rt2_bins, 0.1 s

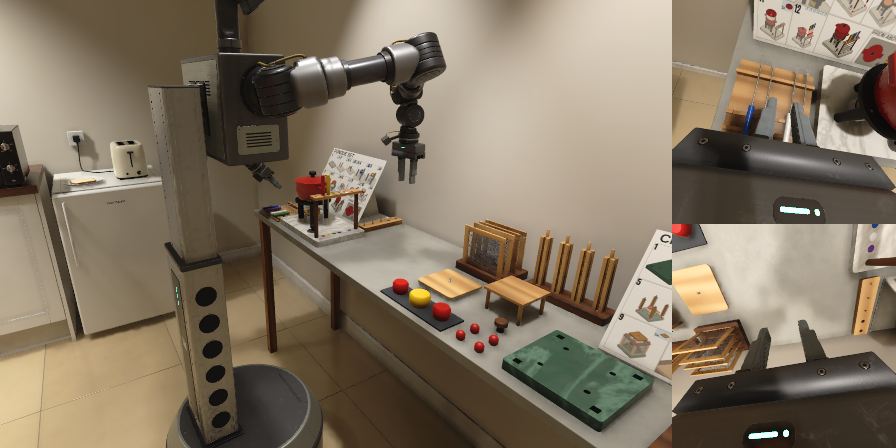R 563 -184 272, 0 -1 -100, -3 100 -1, 40. L 382 453 142, 69 -2 -73, -2 -100 1, 21. Base. Camera -372 -1180 587, 52 79 -33, 84 -55 0

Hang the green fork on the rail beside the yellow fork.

0 128 128 128 128 128 128 163 119 125 120 128 120 127 207 128 128 128
